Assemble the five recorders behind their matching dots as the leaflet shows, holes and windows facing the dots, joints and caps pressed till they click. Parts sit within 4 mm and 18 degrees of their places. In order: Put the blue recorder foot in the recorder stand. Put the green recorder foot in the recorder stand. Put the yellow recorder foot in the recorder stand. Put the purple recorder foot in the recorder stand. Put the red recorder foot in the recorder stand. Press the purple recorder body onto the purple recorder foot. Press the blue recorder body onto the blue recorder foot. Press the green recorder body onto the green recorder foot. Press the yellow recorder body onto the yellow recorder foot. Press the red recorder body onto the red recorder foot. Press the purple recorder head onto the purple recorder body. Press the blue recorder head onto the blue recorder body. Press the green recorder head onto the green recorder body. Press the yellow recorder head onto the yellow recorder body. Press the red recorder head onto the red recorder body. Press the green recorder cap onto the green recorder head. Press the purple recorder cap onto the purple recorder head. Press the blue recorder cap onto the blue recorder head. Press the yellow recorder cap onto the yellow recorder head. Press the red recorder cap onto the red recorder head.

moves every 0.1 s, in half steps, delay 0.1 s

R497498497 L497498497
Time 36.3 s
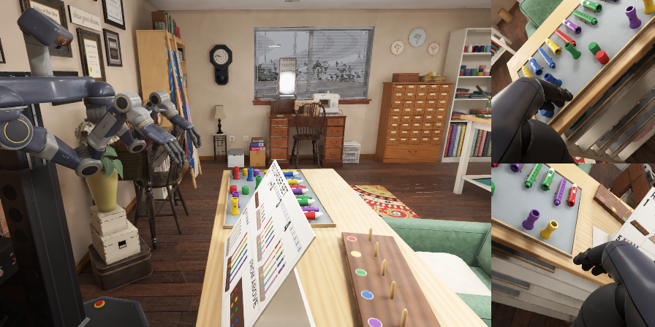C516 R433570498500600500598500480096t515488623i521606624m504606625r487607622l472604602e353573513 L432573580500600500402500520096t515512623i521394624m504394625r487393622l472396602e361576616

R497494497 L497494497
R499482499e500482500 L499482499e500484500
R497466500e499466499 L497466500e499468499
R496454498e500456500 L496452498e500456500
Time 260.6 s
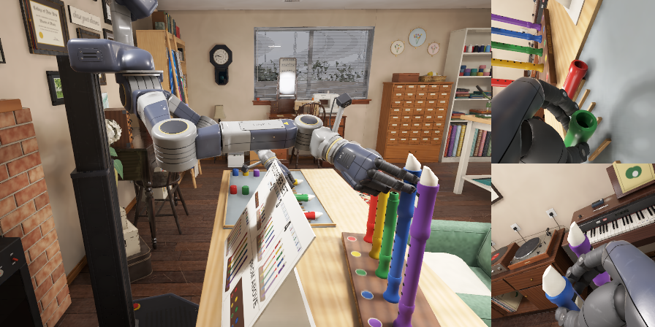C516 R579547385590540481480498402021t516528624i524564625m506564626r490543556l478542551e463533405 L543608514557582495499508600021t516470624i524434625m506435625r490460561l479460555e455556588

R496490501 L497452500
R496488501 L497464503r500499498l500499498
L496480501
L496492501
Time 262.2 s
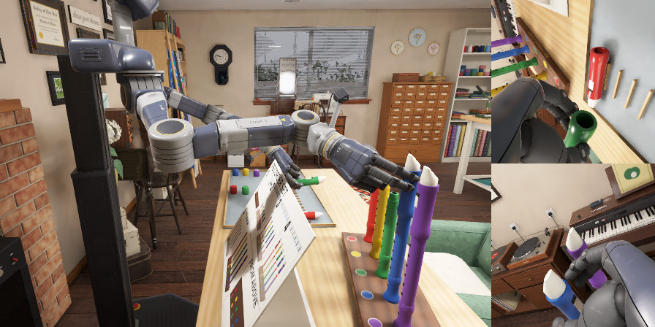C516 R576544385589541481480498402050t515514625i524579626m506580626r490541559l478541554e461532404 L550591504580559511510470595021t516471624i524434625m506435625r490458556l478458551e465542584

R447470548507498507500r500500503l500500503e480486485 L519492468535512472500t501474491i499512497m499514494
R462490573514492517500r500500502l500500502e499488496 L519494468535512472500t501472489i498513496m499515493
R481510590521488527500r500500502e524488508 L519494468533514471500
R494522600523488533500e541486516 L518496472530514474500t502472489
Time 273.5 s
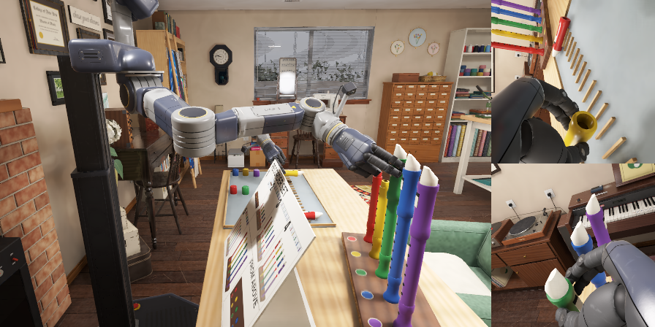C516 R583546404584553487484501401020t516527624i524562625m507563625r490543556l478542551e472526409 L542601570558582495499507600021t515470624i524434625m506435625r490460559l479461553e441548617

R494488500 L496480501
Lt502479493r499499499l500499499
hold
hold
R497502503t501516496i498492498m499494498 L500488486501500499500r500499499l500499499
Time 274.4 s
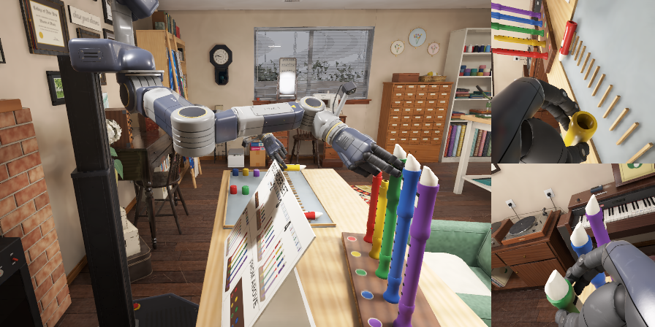C516 R582546404584553487484501401024t515524625i524563626m507564625r490543556l478542551e472526409 L543595563560580498503500600021t516470624i524434625m506435625r490458556l478458551e444544617

R493494501t500494500i500509500m500508500r500499502l500499501e501492499 L513486413534516481500t501478492m500511496r500499500e557454467
R479476504t500487500i500515500m500515500r500496504l501497503e495486491 L513488410534518481500e560454453
R464460509i500514500m500514500r500499505l500499504e486484486 L512488408534518481500t502475491i498511497m500513495e561454442
R451460527504500504500t500493500r500499503l500499503e486484486 L512488408534518478500t503472489i498513496m500514494e558458430
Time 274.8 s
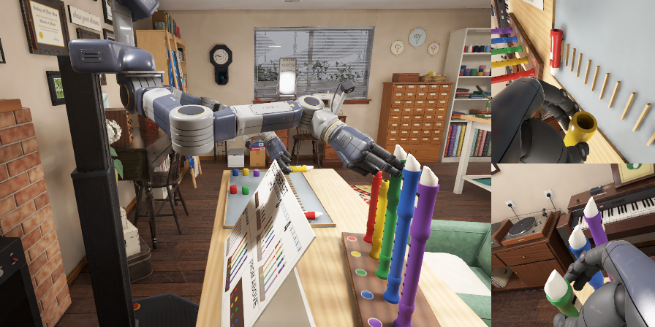C516 R581544404584553487484501401041t515518625i524574626m507574625r490541558l478540552e471525408 L547592544571570509514474595021t515470624i524434625m506434625r490457556l478458551e456533610

R447470546510498510500t500498500r499501504l500501504e492488491 L512490411534518478500t503471488i498514496m499515493e553464422
R460496568519494520500i499501500r499500504e510492504 L512492411534518481500e547470410
R474522586529492527500e526500519 L513492413534518481500
R484534593533492532500r500500502l500500501e539500529 L515494411534518481500
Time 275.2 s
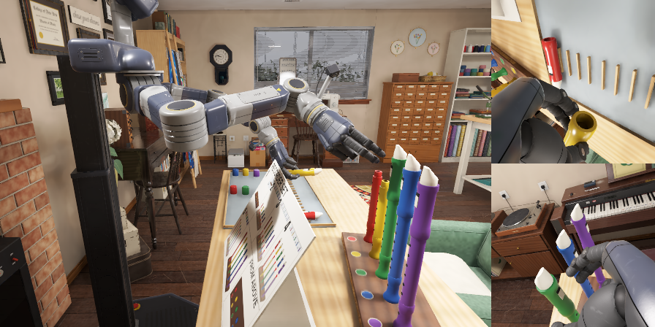C516 R571539414579560494486508401056t515511625i524582626m507582625r490541563l478540557e469522406 L550589524583554515520447582020t515469624i524434625m506435625r490457556l478458551e468525594

R488538592533492535500 L515494414534516481500
R490540590532492533500r500499501 L510494421532516481500
R490542590533492532500l501499501 L507492432526514484500
R490542590533490532500r500499501e539512543 L505494448516508490500
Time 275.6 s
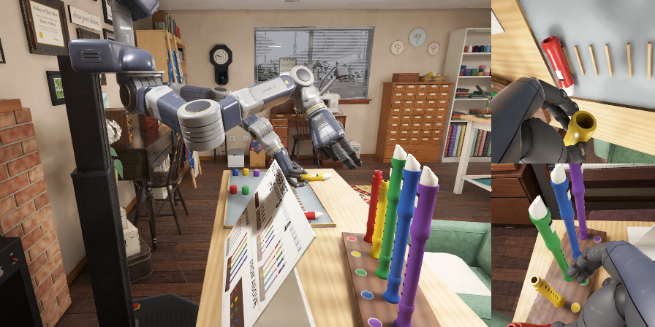C516 R568549434562577515487529405056t515511625i523583626m507582625r490541565l478540558e477523412 L555588505591537516520425563020t515469624i524433625m506435625r490457556l478458551e473522571

R491542589532490533500e537506545 L504496463507504496500
R493544588532492533500e536512549 L499496482t502475490i498513496m500514494
R493546588532492530500l500500501e534514550 Lt501480493i498510497m500511496r500500499
R494548586532492530500 L497498503500500500500
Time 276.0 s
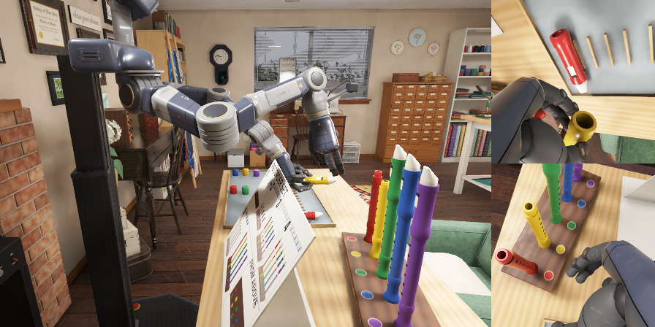C516 R566559454541583539483549414056t515511625i523583626m507582625r490540566l479539559e485526422 L556586496594532515519419556020t515469624i524433625m506435625r490457556l478458551e472522560

R495546585532492530500 Lm500511496
R496546576529492527500
R494542564524494525500
R496532548515496516500
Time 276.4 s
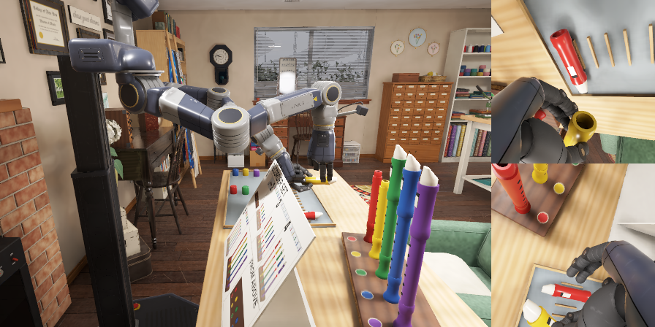C516 R565570474519578560475563427056t515511625i523583626m507582625r490540566l478539560e492530434 L556586496594532515519419556021t515470624i523433625m506434625r490457555l478458550e472522560

R498524535
R497512520501500501500
R496502507
hold
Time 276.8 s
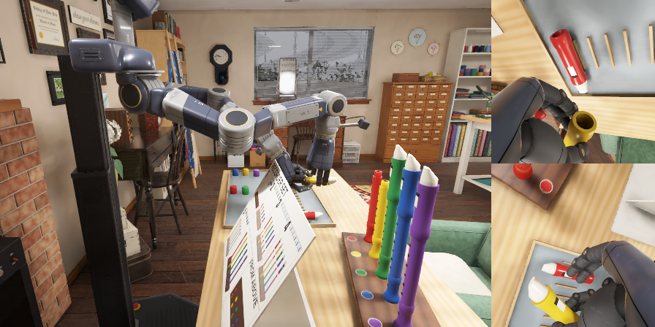C516 R565575482512574566471566431056t515511625i523583626m507582625r490540566l478539560e494531440 L556587496594532515519419556021t515470624i523433625m506434625r490457555l478458550e472522560

R497498500
hold
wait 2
L496498504
hold
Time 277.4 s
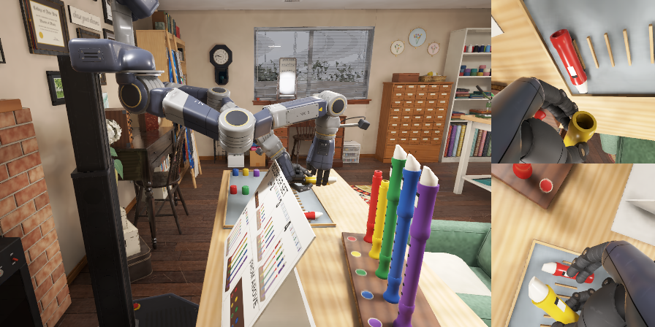C516 R565575482512574566471566431056t515511625i523583626m507582625r490540566l478539560e494531440 L556587496594532515519419556021t515470624i523433625m506434625r490457555l478458550e472522560

hold
hold
R498512510506498494500t500505500i500496500m499495500
R501526518511496492500
R502530523509496495500t500505500i500495500m500495500e497514506
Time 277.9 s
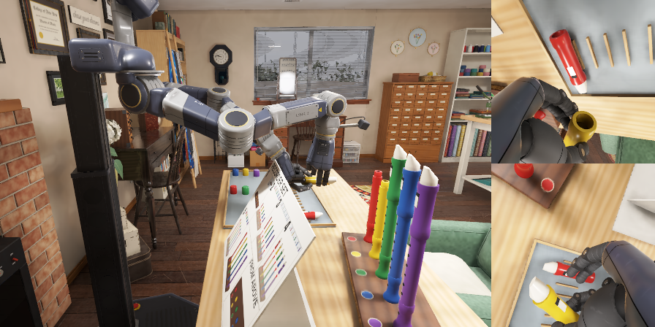C516 R565576483513573567472568432054t515512625i523582626m507581625r490540566l478539560e493533440 L556587496594532515519419556021t515470624i523433625m506434625r490457555l478458550e473522560

R502528526504498496500t500504500i500495500m500495500
R501522524t500504500i500494500m500495500
R498514518501500499500t500504500i500494500m500495500
R498508510t500504500i500494500m500495500
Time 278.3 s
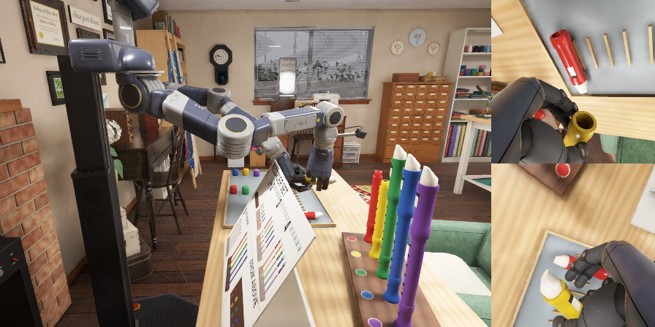C516 R566583488514569571476572434041t515518625i523575626m506574625r490540566l478539560e493536441 L556587496594532515519419556021t515470624i523433625m506434625r490457555l478458550e473522560

R497504506t500504500i500494500m500495500
R498500504t500505500i500494500m500495500
Rt500505500i500494500m500495500
R497498503t500505500i500494500m500495500
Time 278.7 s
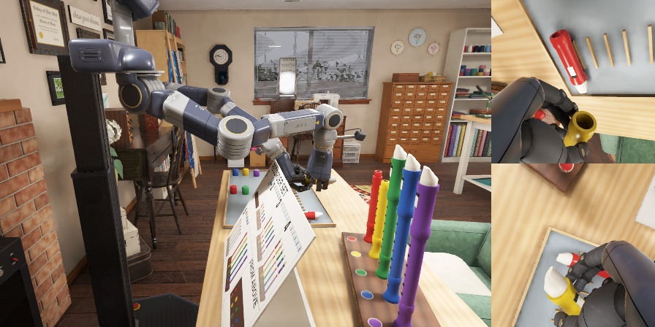C516 R567584489514569571476572435029t515523625i523567626m506568625r490540566l478539560e493537442 L556587496594532515519419556021t515470624i523433625m506434625r490457555l478458550e473522560

Rt500505500m500499500
Rt500505499i500496499m500498499
Rt501514496i499493497m500494497r500501498l501500498
Rt501521493i498489496m500490496r500500497 Lt500485495i500507498m500509496
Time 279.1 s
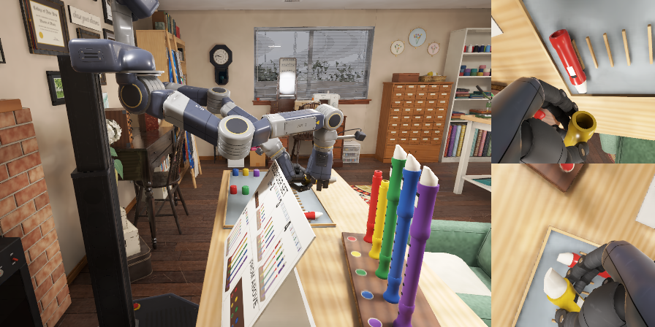C516 R567584489514569571476572435024t516526625i524564626m506566626r490540566l478539560e493537442 L556587496594532515519419556021t515470624i523433625m506434625r490457555l478458550e473522560

Rt502523493i498488496m499489496l501500497 Lt500495499i500502500m500503499
Rt502522493i498487496m499488496r500500497 L494498503t500501500i500499500m500499500
Rr500500497l501500498 Lt500502500i499498500m500498500
Rr500500497l501500498 L494498503t500502500i499497500m500497500
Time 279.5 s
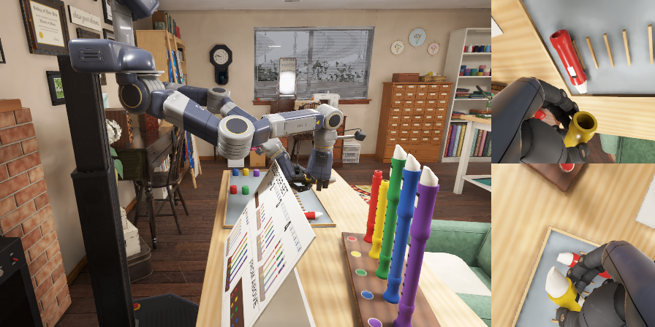C516 R567584489514569571476572435021t516528624i523563626m506565625r490540563l479539557e493537442 L556587496594532515519419556024t515471624i523432625m506434625r490457555l478458550e473522561

Rr500500497l500500498 L493500501t500503500i500496500m500496500
R496496498499500499500 L490500504t500510500i501492500m500492500r500502504l500502504
R492486489496502493500r500501497l500500498 L477500511t500509500i501495500r500501503l500501503
R486476474493502484500 L461500518497498500500r500502506l501502505
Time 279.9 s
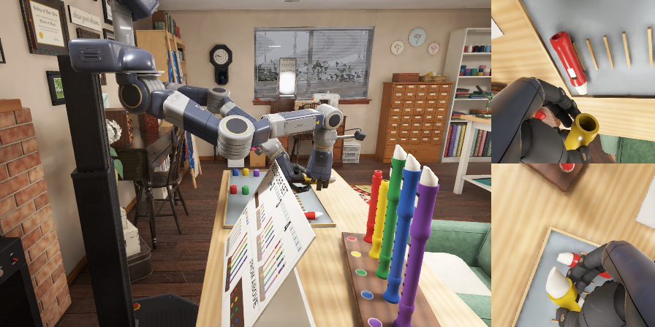C516 R567584489514569571477572435021t516528624i523563626m506564625r490540560l479540554e493537442 L555587496594532515519419556034t515476624i523427625m506428625r490458556l478459551e473522561

R475466460489504474500l500501498 L453502517487494504500i500499500l501501502e502494542
R466460450484506466500 L453504509473490509500l500500502e501500544
R462456440481510460500r500501499l500501499 L465506492463486513500r500500502l500500502
R460456433480512459500e438516429 L475510477460482516500r500500502
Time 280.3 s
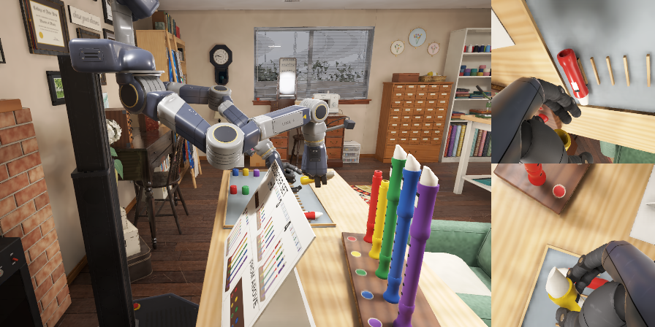C516 R563578480530571564487569429021t516528624i523563626m506564625r490541557l478540552e485541430 L546588499592537515519426565044t515482624i523424625m506424625r490460562l478460556e473521571

R465454429480512459500 L487512469457482516500r500500502
R470454423478512460500r500501499l500501499 L492516466456482517500r500500502l500500502
R476454417477516464500 L496518467456482517500r500500502
R483452413475518468500e451496461 L498520472456482515500l501500501
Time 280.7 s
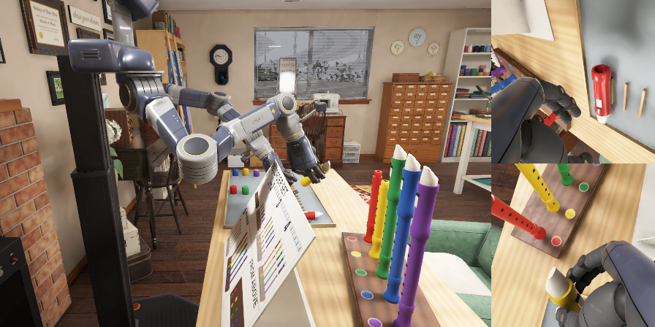C516 R557568463557566548501559419021t516528624i523563626m506564625r490542556l478541551e470544416 L543591492584553513517453587044t515482624i523424625m506424625r490460565l478461558e472528573

R495450408474518473500e463484464 L498526477456482515500l501500501
R505448407471520475500e477478473 L499530484456482515500
R519448407469520482500e496470482 L499530490460484513500
R533444410468520489500e516458488 L499528496467486512500
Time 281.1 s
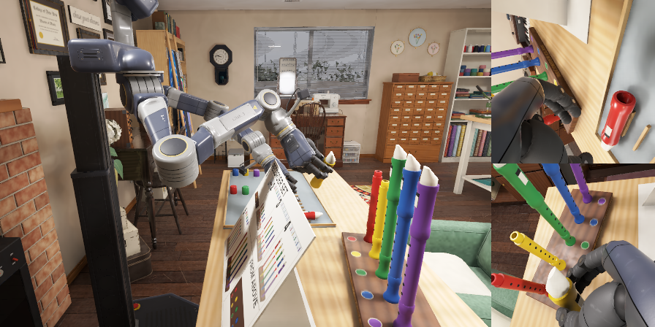C516 R556557442576559526499541409021t516528624i523563626m506564625r490542556l478542551e461542408 L542598486575566504507486599044t515482624i523424625m506424625r490460566l479461559e468538573

R548444420466518494500e535450499 L497526500476490509500
R564442433465518498500e553442512 L499520501484494504500
R582442455465516504500e576434533 L497510503493498501500
R592448478466512505500e585438551 L496502501497500500500
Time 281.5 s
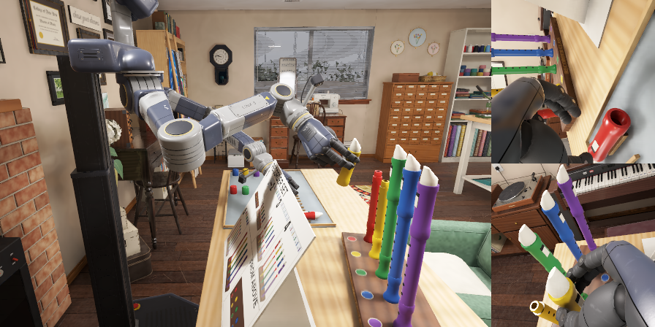C516 R567545422581559500488517402021t516528624i523563626m506564625r490542556l478542551e468531407 L543604485570572497499506600044t515482624i523424625m506424625r490460566l479461560e466544574

R592460503479506501500e578454561
R580478523e568472565
R553500524500502500500
R526516519500500500500
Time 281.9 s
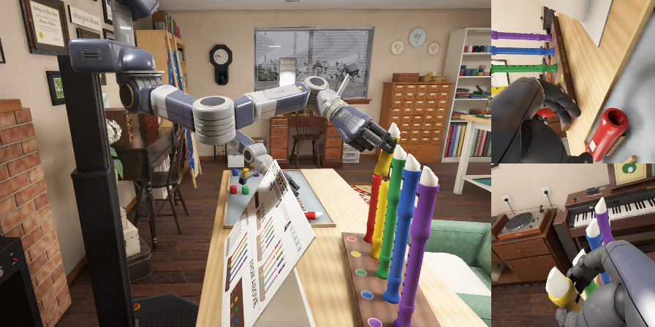C516 R587537420579559486482500402021t516528624i523563626m506564625r490542556l478542551e484521419 L543605486570572496499507600044t515482624i523424625m506424625r490460566l479461560e465544574

R508516511t501523493r499501500
R500506506
hold
hold
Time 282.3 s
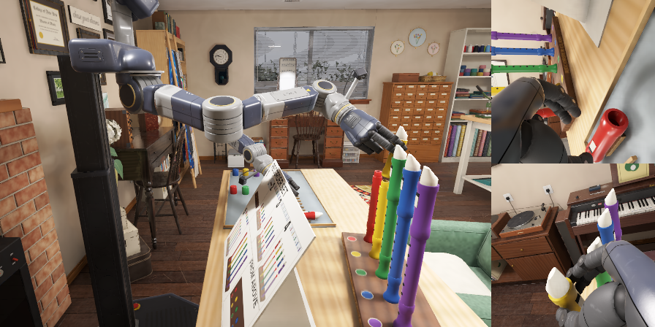C516 R591540422579560486482500402021t515528624i523563626m506564625r490543556l478542551e487521423 L543605485570572496499507600044t515482624i523424625m506424625r490460566l479461560e465544574

hold
hold
L493498501
hold
